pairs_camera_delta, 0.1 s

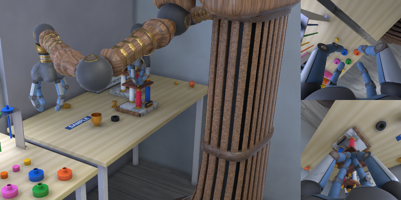R -62 -101 2108, -1 86 52, -87 -26 41, 7, tips 0 -12 179, 12 1 178, -1 15 179, -14 5 179. L -400 16 1574, -2 93 37, 63 -27 72, 69, tips 0 45 179, 44 0 179, 0 -44 179, -44 0 179. Base. Camera 874, 2 -93 -37

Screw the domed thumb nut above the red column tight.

R: position x=+0 y=+8 z=+3 rotation rx=-0.4 ry=+22.8 rz=+13.6 grip=-7 thumb thumb_x=+0 thumb_y=+3 thumb_z=-2 index index_x=-1 index_y=+2 index_z=+0 middle middle_x=-2 middle_y=-3 middle_z=-1 ring ring_x=+5 ring_y=-9 ring_z=-2 | L: position x=-1 y=+0 z=+0 rotation rx=-0.1 ry=+0.0 rz=+0.1 grip=+1 thumb thumb_x=+0 thumb_y=+1 thumb_z=+0 index index_x=+1 index_y=+0 index_z=+0 middle middle_x=+0 middle_y=-1 middle_z=+0 ring ring_x=+0 ring_y=+0 ring_z=+0 | base forward=+0 left=+0 turn_left=+0.0
